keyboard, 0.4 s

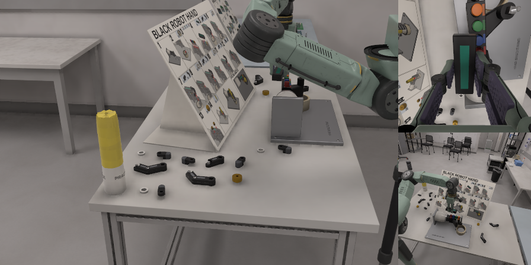R 245 424 1363, -1 100 0, 96 0 -29, 29. Base. Camera 609, -1 43 90, 100 2 0

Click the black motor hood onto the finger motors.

> d31 r9 w30 q6 x29
